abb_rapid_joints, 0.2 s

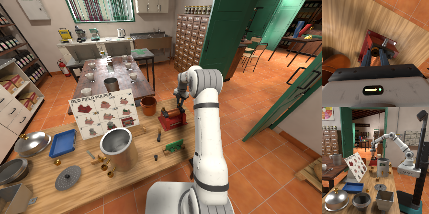R joints -1 42 78 0 61 -139, 696 16 150, 0 0 -100, -63 -78 0, 24. Torso joints 480. Base. Camera 8 152 719, 75 2 -66, 2 -100 0
MoveAbsJ [-1.4,41.9,77.6,-0.1,60.6,-139.4], vmax, fine, tool0;
g_MoveTo 24.2;
Set_torso [480.0];
Set_base [0.0,0.0,0.0];

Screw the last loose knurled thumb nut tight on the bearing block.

MoveAbsJ [-1.4,41.9,77.5,0.0,60.8,-111.9], vmax, fine, tool0;
g_MoveTo 0.2;
